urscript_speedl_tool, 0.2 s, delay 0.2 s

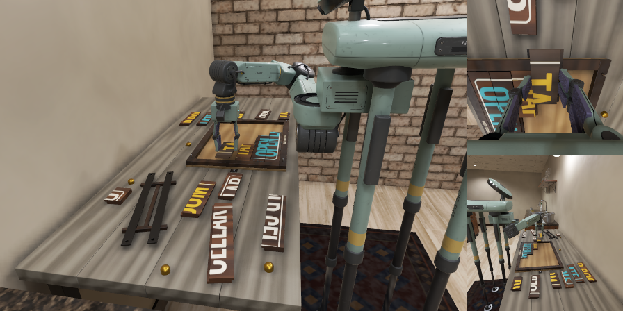R -38 402 943, -1 100 -1, -98 -1 19, 48. Base. Camera 479, -2 42 91, 100 4 0

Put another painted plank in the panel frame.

speedl(in_tool([-0.047, -0.003, 0.037, 0.00, 0.00, 0.00]), a=5)
rq_move(174)
set_base([0.000, 0.000, 0.00])
